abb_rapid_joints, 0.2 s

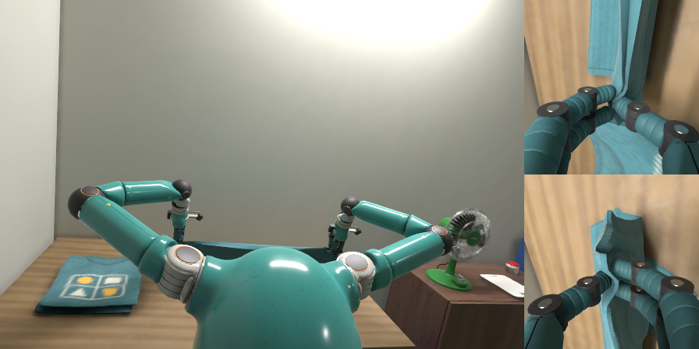R joints 137 108 -94 123 92 -76 -132, 494 -361 164, 41 -2 -91, -91 5 -41, 0, tips 0 -7 145, 12 8 146, -12 7 146. L joints 131 89 -85 120 -89 77 -123, 531 246 163, 41 -3 -91, -91 5 -41, 0, tips 0 11 145, 12 -4 147, -12 -5 146. Torso joints 356. Base. Camera -681 251 669, 96 -23 -18, -21 -97 14
T_ROB_R: MoveAbsJ [137.2,108.1,-93.8,122.9,92.0,-76.4,-132.2], vmax, fine, tool0;
T_ROB_R: g_MoveTo 0.0;
T_ROB_R: Set_thumb [0.0,-7.5,144.8];
T_ROB_R: Set_index [11.5,7.7,146.1];
T_ROB_R: Set_middle [-11.5,7.1,146.3];
T_ROB_L: MoveAbsJ [130.9,89.4,-84.5,119.9,-89.2,76.7,-122.6], vmax, fine, tool0;
T_ROB_L: g_MoveTo 0.0;
T_ROB_L: Set_thumb [0.0,10.6,145.2];
T_ROB_L: Set_index [11.5,-3.8,146.9];
T_ROB_L: Set_middle [-11.5,-4.5,146.2];
Set_torso [356.2];
Set_base [0.0,0.0,0.0];

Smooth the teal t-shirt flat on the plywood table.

T_ROB_R: MoveAbsJ [137.1,108.3,-93.9,123.0,92.0,-76.2,-132.5], vmax, fine, tool0;
T_ROB_R: Set_thumb [0.0,13.7,132.8];
T_ROB_R: Set_index [11.5,-8.8,137.7];
T_ROB_R: Set_middle [-11.5,-9.5,138.5];
T_ROB_L: MoveAbsJ [130.8,89.4,-84.6,119.8,-89.0,76.7,-122.7], vmax, fine, tool0;
T_ROB_L: Set_thumb [0.0,-11.8,133.0];
T_ROB_L: Set_index [11.5,14.2,136.9];
T_ROB_L: Set_middle [-11.5,12.4,137.0];
Set_base [0.0,-0.1,0.0];
